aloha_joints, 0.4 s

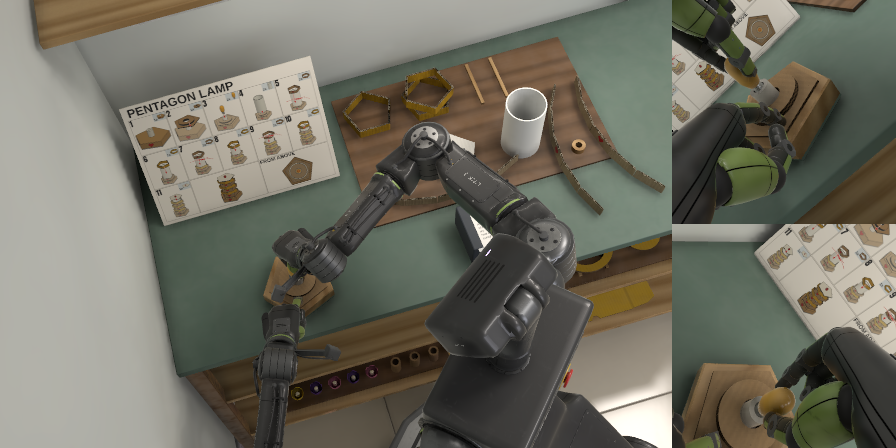R joints 79 27 -90 107 40 -94 98, 510 -87 105, 4 -2 -100, 94 -33 4, 9, tips 15 30 124, 16 64 125, 7 45 70, -10 42 62, -21 40 56. L joints 55 36 -75 106 52 -45 13, 458 11 35, 8 -14 -99, -55 82 -16, 0, tips 32 -78 94, 29 -110 121, 6 -40 64, -10 -37 58, -22 -37 55. Torso joints 391. Base. Camera -68 450 1740, 30 -36 -88, -87 -48 -9
[0.953, 0.636, -1.314, 1.851, 0.913, -0.785, 0.230, 0.00, 0.032, -0.078, 0.094, 0.029, -0.110, 0.121, 0.006, -0.040, 0.064, -0.010, -0.037, 0.058, -0.022, -0.037, 0.055, 1.375, 0.479, -1.579, 1.865, 0.693, -1.638, 1.719, 0.09, 0.015, 0.030, 0.124, 0.016, 0.064, 0.125, 0.007, 0.045, 0.070, -0.010, 0.042, 0.062, -0.021, 0.040, 0.056, 0.391, 0.000, 0.000, 0.000]

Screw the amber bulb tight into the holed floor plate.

[0.956, 0.629, -1.321, 1.842, 0.913, -0.800, 0.229, 0.00, 0.033, -0.078, 0.094, 0.029, -0.104, 0.123, 0.006, -0.040, 0.064, -0.010, -0.037, 0.058, -0.022, -0.037, 0.055, 1.376, 0.478, -1.578, 1.864, 0.694, -1.638, 1.719, 0.16, 0.011, 0.027, 0.124, 0.020, 0.068, 0.125, 0.007, 0.045, 0.069, -0.010, 0.042, 0.062, -0.021, 0.040, 0.055, 0.391, 0.000, 0.000, 0.000]
